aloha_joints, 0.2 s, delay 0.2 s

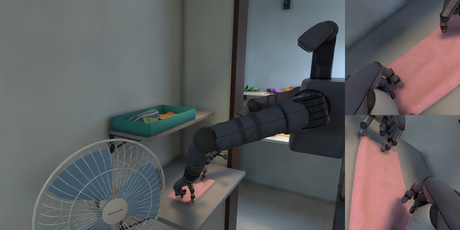R joints 74 24 -126 70 37 2 44, 588 -63 782, 16 10 -98, 51 85 17, 34, tips 15 13 125, 15 80 126, 6 44 74, -10 40 66, -21 39 59. L joints 72 35 -118 86 37 -28 81, 546 134 778, -12 -15 -98, -97 22 9, 33, tips 15 -14 124, 15 -80 125, 7 -44 74, -10 -40 66, -21 -40 59. Torso joints 765. Base. Camera 24 1109 1419, 51 -83 -21, -85 -52 0
[1.261, 0.606, -2.059, 1.494, 0.648, -0.496, 1.413, 0.34, 0.015, -0.014, 0.124, 0.015, -0.080, 0.125, 0.007, -0.044, 0.074, -0.010, -0.040, 0.066, -0.021, -0.040, 0.059, 1.300, 0.411, -2.196, 1.229, 0.641, 0.032, 0.776, 0.35, 0.015, 0.013, 0.125, 0.015, 0.080, 0.126, 0.006, 0.044, 0.074, -0.010, 0.040, 0.066, -0.021, 0.039, 0.059, 0.765, 0.000, 0.000, 0.000]

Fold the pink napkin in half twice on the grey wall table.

[1.231, 0.641, -2.034, 1.559, 0.585, -0.537, 1.445, 0.35, 0.015, -0.014, 0.124, 0.015, -0.081, 0.125, 0.007, -0.044, 0.075, -0.010, -0.041, 0.066, -0.021, -0.040, 0.059, 1.308, 0.380, -2.231, 1.179, 0.654, 0.070, 0.798, 0.35, 0.015, 0.013, 0.125, 0.015, 0.080, 0.126, 0.006, 0.044, 0.074, -0.010, 0.040, 0.066, -0.022, 0.039, 0.059, 0.765, 0.000, 0.000, 0.000]
